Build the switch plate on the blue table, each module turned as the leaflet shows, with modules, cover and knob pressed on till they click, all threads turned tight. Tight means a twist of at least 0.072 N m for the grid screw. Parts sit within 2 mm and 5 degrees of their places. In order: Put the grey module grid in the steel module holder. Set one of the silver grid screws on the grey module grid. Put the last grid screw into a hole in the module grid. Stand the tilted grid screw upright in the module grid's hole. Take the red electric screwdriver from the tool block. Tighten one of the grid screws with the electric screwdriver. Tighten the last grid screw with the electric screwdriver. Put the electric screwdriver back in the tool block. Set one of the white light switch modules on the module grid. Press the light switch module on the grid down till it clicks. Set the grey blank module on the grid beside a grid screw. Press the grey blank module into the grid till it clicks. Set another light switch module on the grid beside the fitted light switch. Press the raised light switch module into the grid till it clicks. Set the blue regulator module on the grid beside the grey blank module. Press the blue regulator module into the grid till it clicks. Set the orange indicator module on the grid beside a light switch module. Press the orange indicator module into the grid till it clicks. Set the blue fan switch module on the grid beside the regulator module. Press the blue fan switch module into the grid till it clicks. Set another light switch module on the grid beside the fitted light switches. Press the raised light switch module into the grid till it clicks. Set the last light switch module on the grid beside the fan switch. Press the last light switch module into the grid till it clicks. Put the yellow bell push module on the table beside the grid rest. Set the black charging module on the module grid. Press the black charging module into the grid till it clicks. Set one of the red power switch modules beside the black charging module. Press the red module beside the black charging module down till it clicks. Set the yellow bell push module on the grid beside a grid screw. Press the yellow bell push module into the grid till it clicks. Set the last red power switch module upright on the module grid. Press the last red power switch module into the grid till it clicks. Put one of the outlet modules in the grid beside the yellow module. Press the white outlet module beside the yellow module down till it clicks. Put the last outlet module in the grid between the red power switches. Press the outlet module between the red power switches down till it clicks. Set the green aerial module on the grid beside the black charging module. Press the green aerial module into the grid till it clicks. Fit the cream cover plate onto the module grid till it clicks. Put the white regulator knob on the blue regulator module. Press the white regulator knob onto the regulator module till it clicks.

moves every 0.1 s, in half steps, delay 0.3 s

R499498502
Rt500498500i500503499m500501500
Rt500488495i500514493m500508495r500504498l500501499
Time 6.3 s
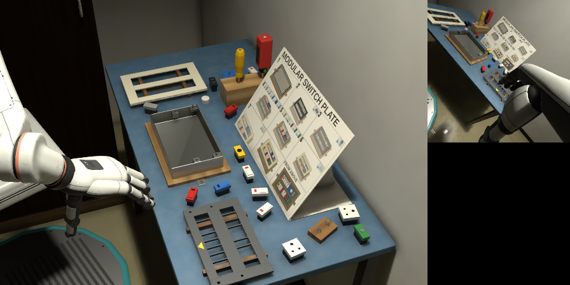C542 R442730451500600500580500560136t521485675i530648677m506649678r482650673l460647646e371634512

R500500503t499477487i500527482m500521486r500510494l499508495
Rt502470480i500531475m500529477r500522485l498519485
Rt501474479m500527476r500529476l496530474
Rt502485486r500522481
Rt497494493i500505493r500510489
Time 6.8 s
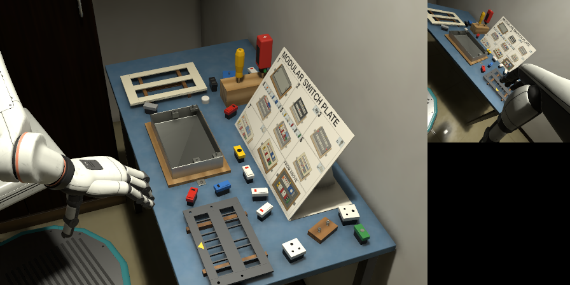C542 R442730451500600500580500560136t521467667i530667668m506663669r482656669l460650644e371634512

Rt499498498m500502498r500506493l499506493
Rt499500500i500499500m500500501r500502498l500503497
R500488503t501507504i500490510m500494507r500497505l502495506
R500472503t500510509i500488512m500489512r500490510l502495506
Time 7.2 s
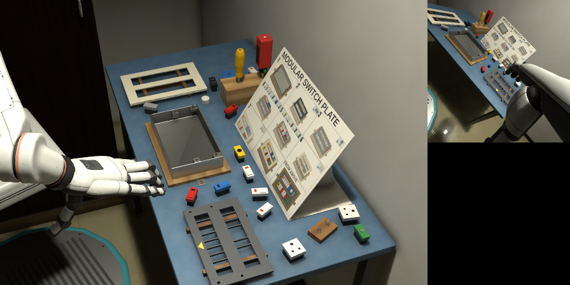C542 R442730451500600500580500560136t521448650i530684649m505684649r482681647l457675622e371634512

R514472508500502500500t500507507i500499500m500499500r500494506
R538488515500506500500t500508505i500496501m500496501r500495505l501498503
R564518524500508500500t500501501i500498502m500496503r500498502
R582548530500512500500t500502503i500497504m500496505
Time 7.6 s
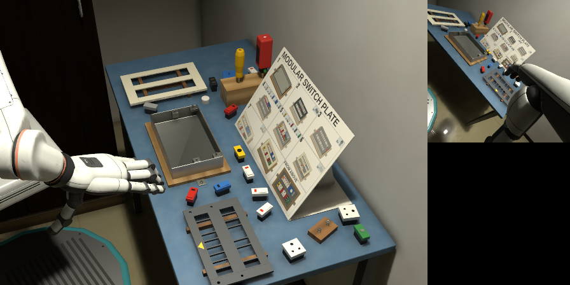C542 R442726451500600500580500560136t521455656i530675658m505677658r482677652l458672626e371633514

R591566534498514499500i500498503m500497504
R592570537500512497500t500509506i500497501m500499500
R593572538498512496500t500519510i500491504m500496501
R591570534498514496500t500501500i500499500m500499500
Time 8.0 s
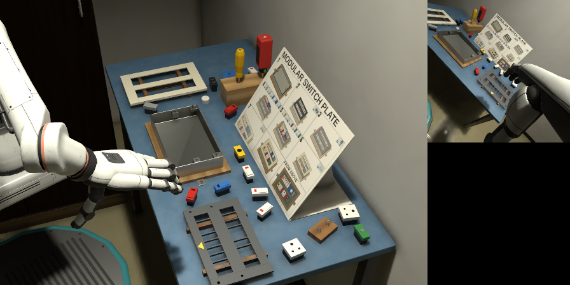C542 R457732456498600501584501554136t521458659i530674659m505675659r482674655l459669627e376635512

R592568537499514494500t500502500i500498501m500498501
R593570535497514493500t500487493i500505498m500501501
R591570534496512495500m500501501
R590570536498512496500i500503499
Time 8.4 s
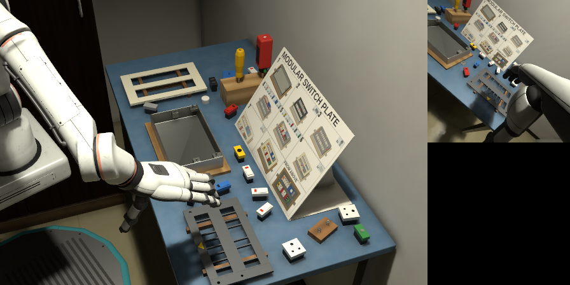C542 R477748463497600501589502545136t521469666i530669661m505672660r482674655l459670627e387639507

R589576535499514494500
R579578530497512493500
R555570523497508493500
R526554512
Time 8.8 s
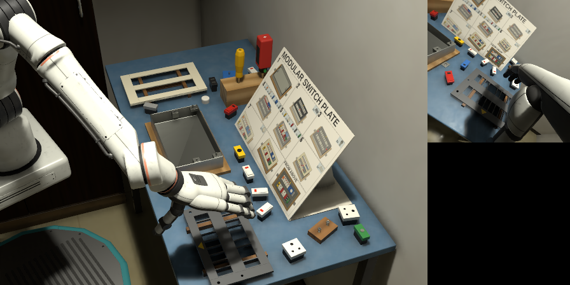C542 R497764471497600501593503536136t521459661i530672659m505673661r482674655l459670627e400646504

R505530504
R499512502
hold
hold
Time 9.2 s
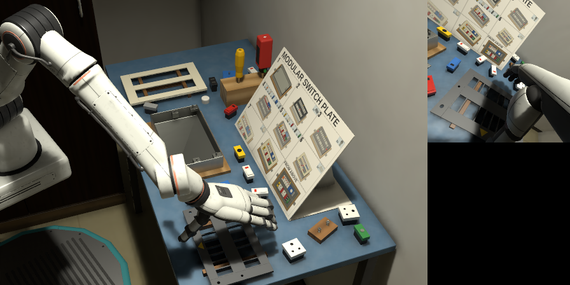C542 R507778474498600501595501531136t521459661i530672659m505673661r482674655l459670627e408652502

hold
hold
hold
R497496500
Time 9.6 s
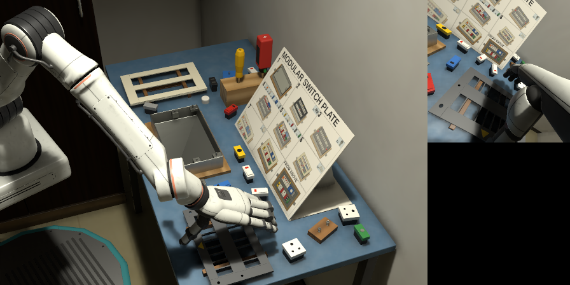C542 R508779474500600500595500531136t521459661i530672659m505673661r482674655l459670627e408651502

hold
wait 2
R498510503t500504502i500498502m500497503r500497503
R496522505500502503500t500506503i500496504m500495505r500495504l501498502
R496528505t500505502m500495504r500495504
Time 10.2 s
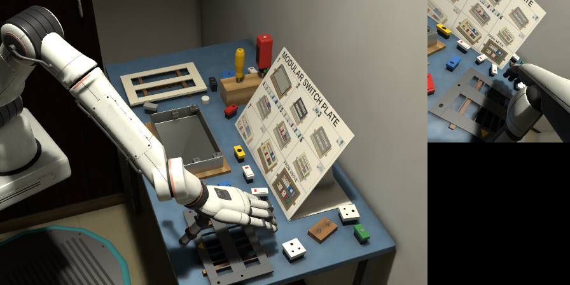C542 R507778474500600500595500531136t521459661i530672659m505673661r482674655l459670627e408651503

R498524503500500500500i500496504m500494504r500495504
R498516503i500495504m500494504r500496504l500498502
R497510500t500499500i500495504m500495504r500496504
Rt500493497i500494504m500496504r500495504l500498502
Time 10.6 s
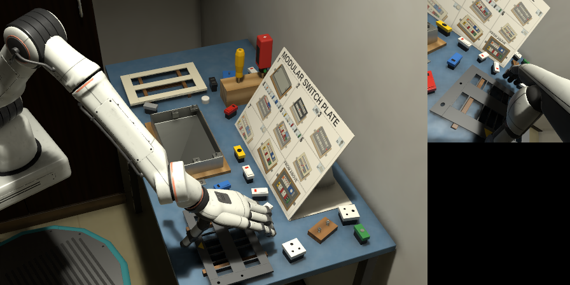C542 R507783475498600501595501530136t521464663i530669663m505668665r482669659l460668629e410653501

Ri500495504m500495504r500494504l501498502
Rt500495497i500495504m500495504r500494504l501498502
Ri500495503m500494503r500495503l500497503
Ri500494503m500494503r500495503l500497503
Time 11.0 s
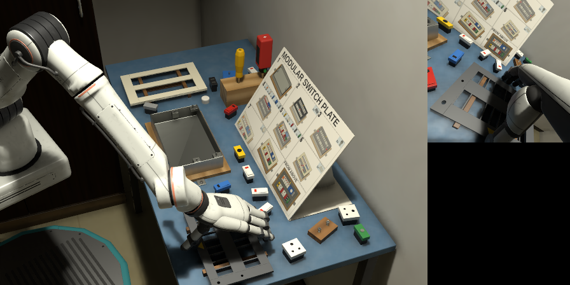C542 R507785475499600501595501530136t521461662i530662668m506662670r482664664l460666631e410654501

Ri500494503m500494503r500495503l500496503
Ri500496503m500499500r500496503l500495504
Rt500504503i500499500m500499500r500496503l500492506
Rt500515508i500494501m500496500l500489508
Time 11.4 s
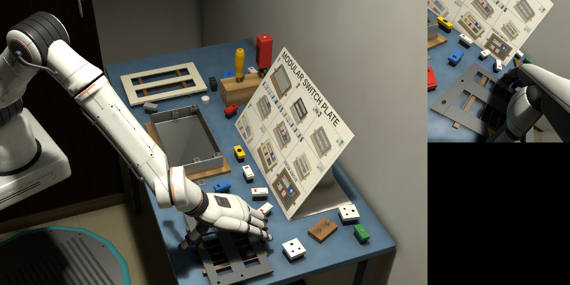C542 R507785475499600501595501530136t521458659i530656672m506656675r482657669l460663635e410654501

Rt501528513i500485503m500491501
Rt502536513i499480505m500488502
Rt502529509m500492501
Rt501535506i499477507m500485503r500495501l500496503
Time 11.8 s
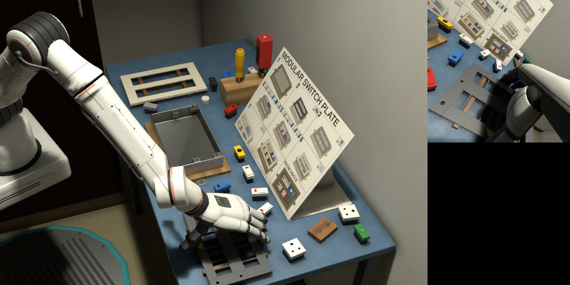C542 R507785475499600501595501530136t521467667i530652674m506652675r482653672l460652643e410654501

Rt500537505i499474508m500483503r500490501l500493504
Rt500537505i499472508m500481503r500490500l500493504
R503504502t498535504i500467508m501479502r500494502
Rr500491502
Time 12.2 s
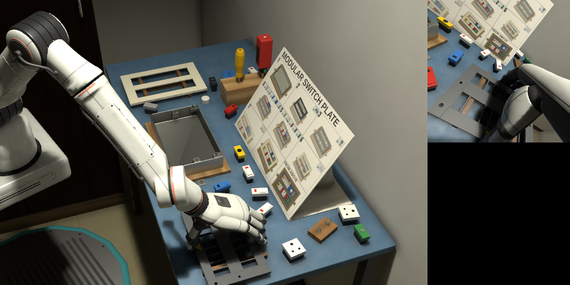C542 R506785475498600500595502531136t523479672i530650676m506650676r482651672l460647646e410654501

hold
Rt496537504i499470507m500482501r500493502
hold
hold
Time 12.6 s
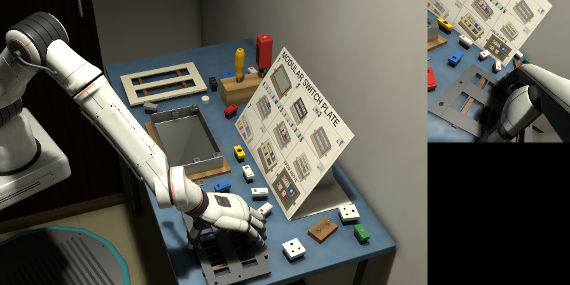C542 R507784475499600501595501531136t524478673i530650676m506648678r482649672l460641649e410654501

R500492503t495536504r501493502
R499476504498504499500
R497454515498514503500
R492442529497526508500t494535503i500470507m501480501
R490454537497532510500t502529502i500478500m501477498r500496500l500498501
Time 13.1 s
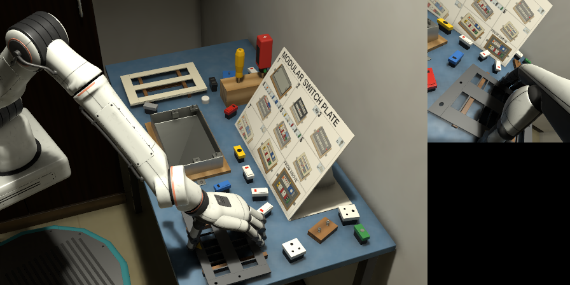C542 R507783475499600501595501531136t524479673i529650676m505649678r482649673l460641649e409653502

R490470537497534510500t504538497i500470492m500470497l500494503
R491482533497532510500t502514500i501525495m500500499r499502498l500505498
R495488521500520507500t500509499i501530497m500505501r499499499l500504498
Ri501526498m500506501r499497499l501500500
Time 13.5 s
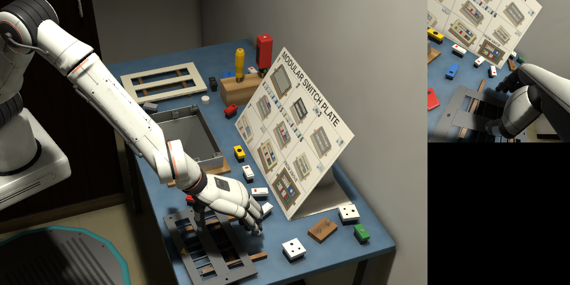C542 R505774481493600500599507511078t520519678i529614683m506622678r483642674l460640649e403645511

Rt500498500i500504498r500495500l500496502
R499498502500500500500t500499500i500497500m500495500r500495500l500496502
Rt499500500i500494500m500495500r500495500l500496502
Rt500499500i500495500m500495500r500495500l500496502
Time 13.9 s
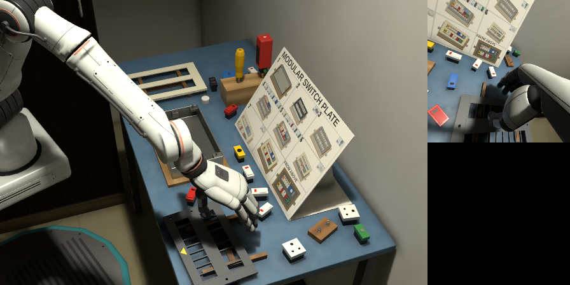C542 R504772484489599501599511499071t522534677i530634678m506619678r482640673l461640650e402644513

Rt500482500i500485500m500501500r500482500l500489504
Rt500477500i500494500m500509500r500489500
Rt500477500i500499500m500513500r500497500l500496501
hold
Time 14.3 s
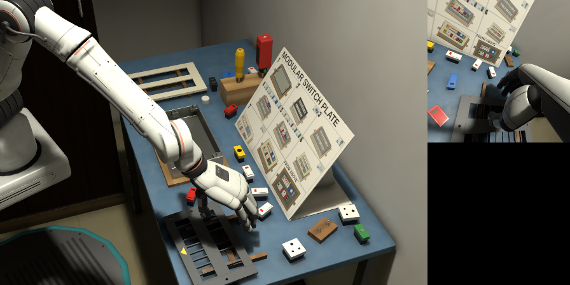C542 R504772484489599501599511498067t521533677i530629678m506613678r482633673l461635652e402644513

Rl501501500
Rl501498501
Rl501499501
Rl500501500
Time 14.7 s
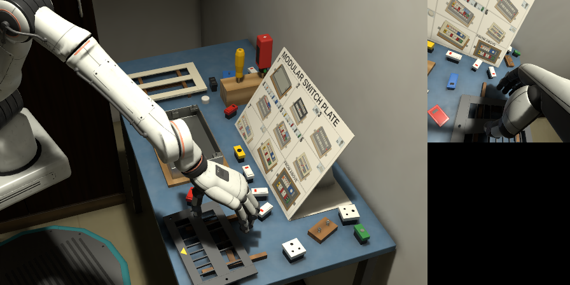C542 R504772484489599501599511499096t521508677i530625678m506626678r482627673l461628654e402644513

hold
hold
R497482500t500495500i500505500m500505500r500505500l500505498
R495466496500498500500t500490500i500510500m500510500r500510500l499509496
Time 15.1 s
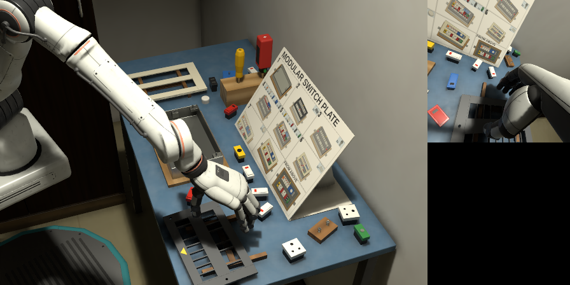C542 R504772484489599501599511499098t521507677i530626678m506626678r482627673l461628654e402644513

R489466487500488497500t500485500i500515500m500515500r500514500l499512495
R479478478499478494500t500483499i500512500m500517500r500513500l499513494
R472498467501470491500t500483496i500516496m500517498r500516498l500511494
R470516463503464490500t500482493i500517493m500517494r500518494l500514491
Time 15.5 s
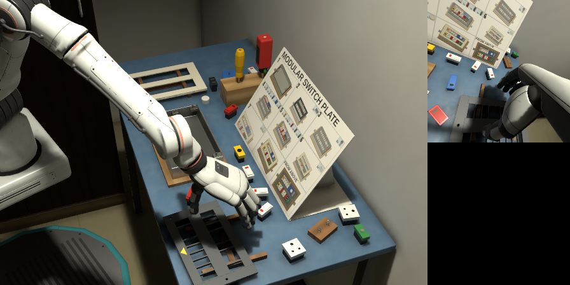C542 R504767483490599501599510502118t521497677i530636678m506636678r482637673l460637651e399642514

R469538460503462490500t500482491i500518491m500516492r501513494l501512492
R471548462501466491500t502482490i500519488m500517489r501512492l500517488
R479548475502478497500t499485490i500514489m500516488r500513490l498517485
R490540490503492500500i500511491
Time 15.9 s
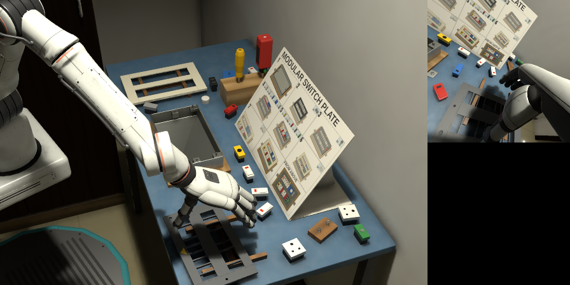C542 R498770475498600499596503528136t521474670i530657672m506658673r482657668l461651643e399644507

R496522499t498495496r500510492l498509492
R497508500t500498499m500501499r500506496l499505495
Rl499504496
hold
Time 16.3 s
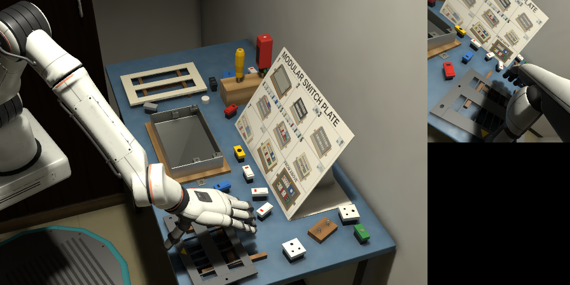C542 R496778472500600501593500538136t521460661i530672660m506673661r482670658l460665632e402648501

R499500502t500503501i500497503m500497503r500497502l500495504
R499510502t500506502i500495504m500495504r500495505l500493506
R499522502t500506502i500494504m500494504l500493506
R499528502498500499500t500506503i500494505m500494505r500495504l500494505
R499526502t500505504m500495504r500494504l500492506
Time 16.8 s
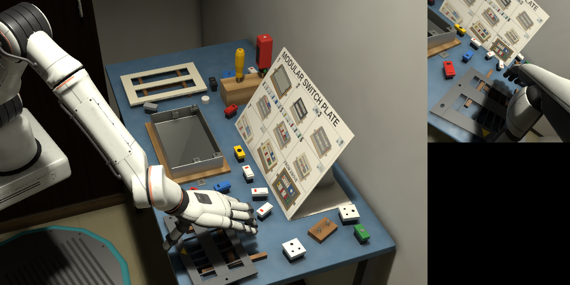C542 R496779472499600500593500538136t521461662i530672661m506672662r482673657l460663634e403649501

R499518502i500496504m500496504r500494504l500489507
R500510500t500502502i500494504m500495504r500495504
Rt500502501i500494504m500495504r500495503
Rt500503502i500494504m500494504r500495503
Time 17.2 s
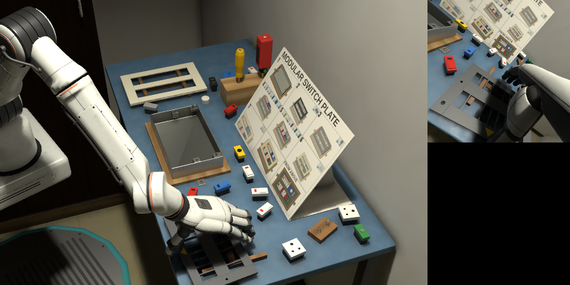C542 R496785472500600500593500538136t521468666i530665667m506665668r483666662l461651643e405651499

Rt501505502i500495503m500494503r500495503
Rt501505502i500494503m500494503r500496503
Rt500506503i500494503m500495503r500496503l500504498
Rt500504503i500501500m500495503r500496503
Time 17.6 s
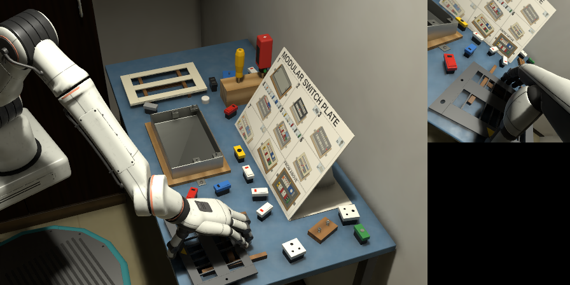C542 R496786471500600500593500538136t521472668i530658672m506658673r483659667l461645647e405651499

Rt500504502i500501499m500501499r500495503
Rt500501500i500499501m500499500r500494503
Rt500516504i500490504m500494501r500497501l500499501
Rt500533506i499481506m500488502r500494502l500498501
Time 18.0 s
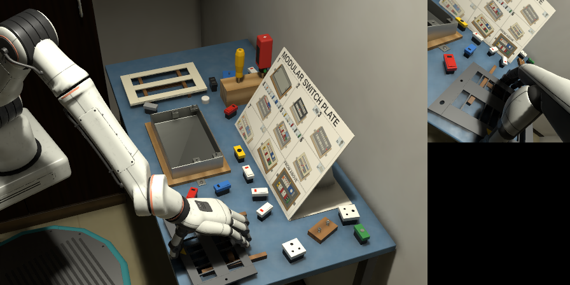C542 R496785471500600500593500538136t521477672i530655673m506653676r483654671l461648645e405651499

Rt501546506i499475506m500486502r500492502l500497502
hold
R499498502t500545505i499474506m500485502r500491502
R498486503m500484502l500498501
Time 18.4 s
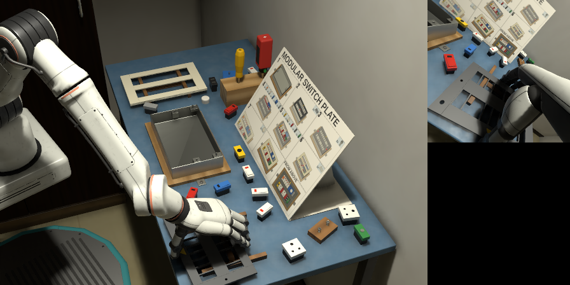C542 R496785471500600500593500538136t522481673i530653674m506653676r483653672l461645647e405651499

R498470506499504502500l500498501
R499450519499516504500
R496438532497530508500t497544504i500474506l500503499
R496452539497536510500
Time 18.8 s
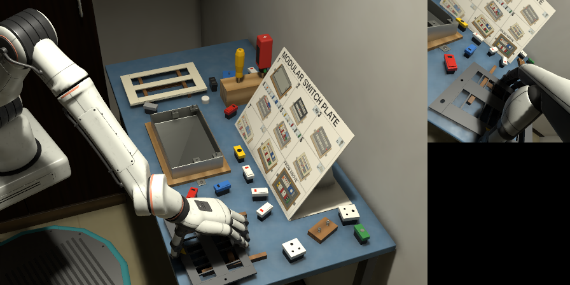C542 R495784472500600500593501537136t523482674i529654674m505653676r482653672l461644648e404650501

R496470539496536512500
R496482536498534513500t496543504r501491502l500498501
R496482536499532512500
R495484534499530509500t495543504i500473507l499501499
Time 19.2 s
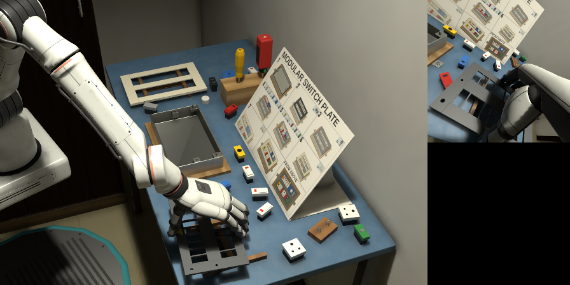C542 R494774478493600499599507515136t523482674i529654674m505653676r482653671l461645647e397642511

R496484532499530509500
R496484532500530510500
R496484532503532510500
R495484534503534510500
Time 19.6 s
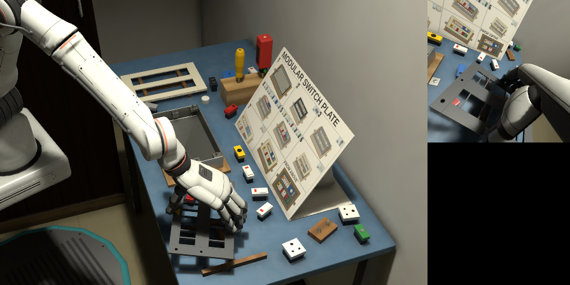C542 R493771485485599502598515491136t523482674i529654674m505653676r482653671l461641649e395639517

R493482540503540512500
R494480545503544512500t495543503m501483502
R492480551505552514500
R488478558508560513500
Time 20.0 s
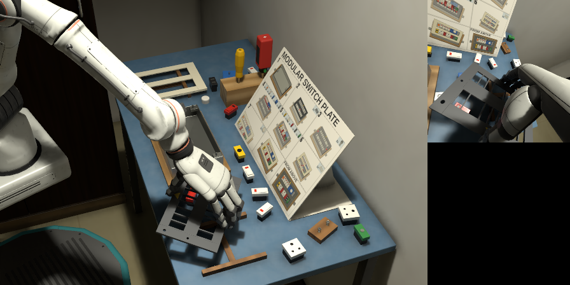C542 R492768493479597509591523466136t522482674i530654674m505653676r482654671l461640649e393638522

R485478565509568511500
R483478574507574507500t496541504i500472507r501489503
R481480578505576504500
R480484579503578502500
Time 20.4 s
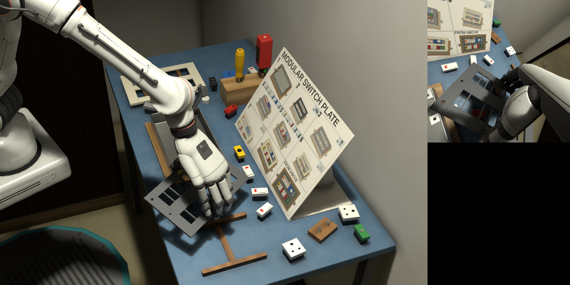C542 R490764505477595523567532433136t521483674i530655674m506654676r482654671l461640649e392637527

R478488581499578502500
R478492585493578503500
R479494586489578505500
R482498586488576506500
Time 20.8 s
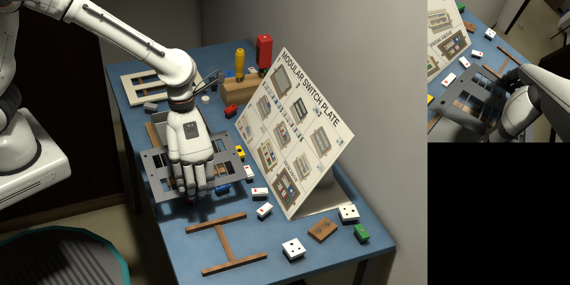C542 R487760522494594534517535408136t520482674i530655674m506654676r483654671l461640649e390636533

R482502586486574509500t498541504r500488503
R483504589485576514500
R487504587485574517500
R488506585489574519500
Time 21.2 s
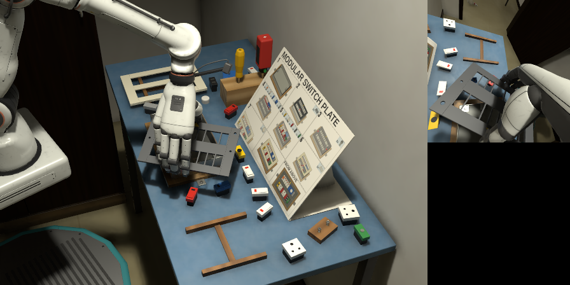C542 R484759540511597522461525411136t520482674i530655674m506654676r483654671l461640649e398640541

R490518579490570520500
R491536567494562518500
R492548549501544513500
R494548523503520507500
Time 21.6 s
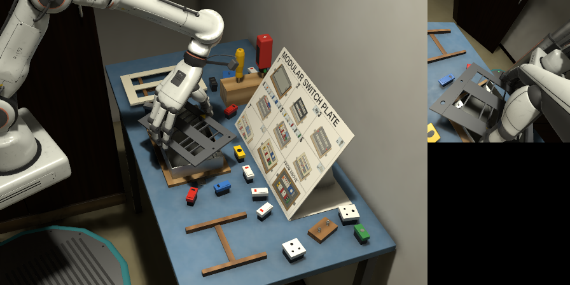C542 R481760557507600503417507445136t520482674i530655674m506654676r482654671l461640649e414652550

R495534506t499540504
hold
hold
R498498499503500500500
